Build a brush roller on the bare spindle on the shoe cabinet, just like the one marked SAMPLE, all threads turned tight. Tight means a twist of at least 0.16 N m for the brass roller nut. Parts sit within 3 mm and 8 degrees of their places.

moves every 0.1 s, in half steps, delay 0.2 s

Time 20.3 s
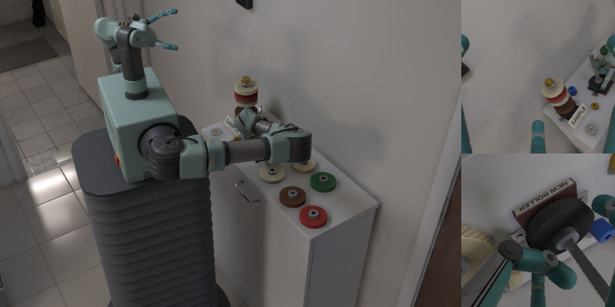C539 R514815635516589543531454583092t500527600i558534647m442534646e536741550 L440721683599507489489499401142t500582647i571459647m429459647e393784699

R530456384499504501500t500499497e515462382
R539470382499506501500e508472375
R548484381
R555498383497504500500
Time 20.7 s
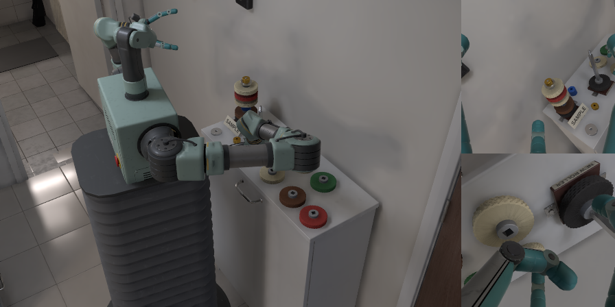C539 R517806618517589542533455583092t500527599i558534647m442534646e540734534 L440721683599507489489499401142t500582647i571459647m429459647e393784699

R558506385497504500500
R562510386497506500500
R560514389499506501500t500500501
R557518395499506501500
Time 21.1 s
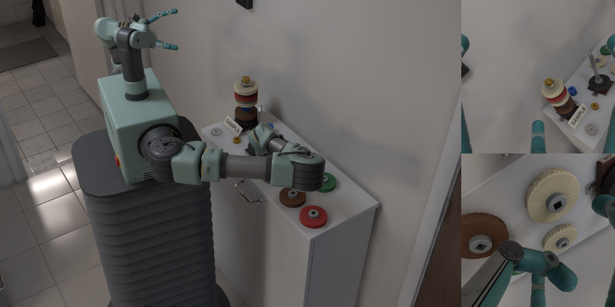C539 R527805596518590540536456582092t500527598i558534647m442534646e539731512 L440721683599507489489499401142t500582647i571459647m429459647e393784699

R548520411499506501500t500500502
R536518433497506500500
R523514456t500501502
hold
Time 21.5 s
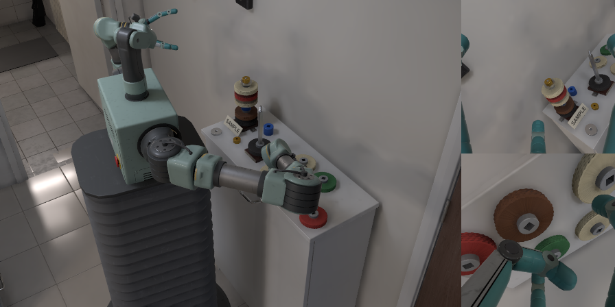C539 R536808580518590539539457581092t500527599i558534647m442534646e534731492 L440721683599507489489499401142t500582647i571459647m429459647e393784699

R504502490t500500498
Rt500499497
hold
hold
R499518499
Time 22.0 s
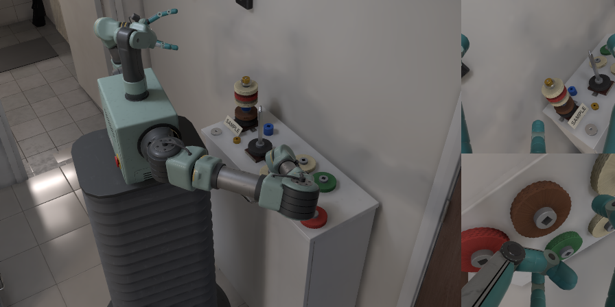C539 R539810576519591538540458581092t500527598i558534647m442534646e532732488 L440721683599507489489499401142t500582647i571459647m429459647e393784699

R499538499
R499558499
R500562497t500500501
R498556496
R497542497t500501501
